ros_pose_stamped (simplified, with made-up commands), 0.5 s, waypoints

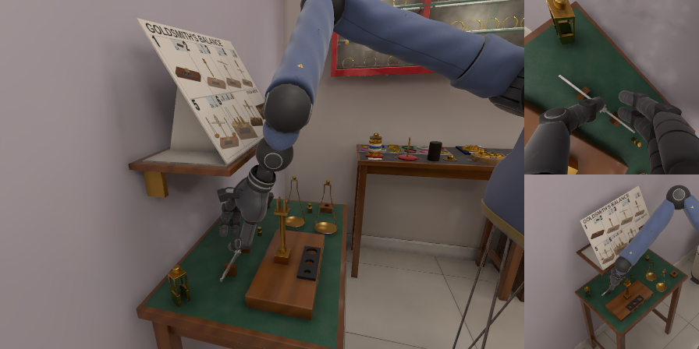R 805 11 82, 45 -16 -88, 43 -82 37, 22, tips 0 -23 177, 15 21 178, -15 22 178. Base. Camera 616 605 462, 17 -93 -33, -99 -16 -4
pose: {position: {x: 0.8052, y: 0.0111, z: 0.0818}, orientation: {x: 0.933, y: 0.262, z: 0.200, w: 0.145}}
gripper: {position: 0.0224}
thumb: {thumb_x: 0.0000, thumb_y: -0.0233, thumb_z: 0.1768}
index: {index_x: 0.0152, index_y: 0.0213, index_z: 0.1781}
middle: {middle_x: -0.0152, middle_y: 0.0220, middle_z: 0.1780}
base: {forward: 0.0000, left: 0.0000, turn_left: 0.000}

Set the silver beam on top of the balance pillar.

pose: {position: {x: 0.7994, y: 0.0088, z: 0.0623}, orientation: {x: 0.939, y: 0.266, z: 0.172, w: 0.134}}
gripper: {position: 0.0102}
thumb: {thumb_x: 0.0000, thumb_y: -0.0164, thumb_z: 0.1768}
index: {index_x: 0.0152, index_y: 0.0147, index_z: 0.1781}
middle: {middle_x: -0.0152, middle_y: 0.0153, middle_z: 0.1780}
base: {forward: -0.0002, left: 0.0001, turn_left: 0.000}
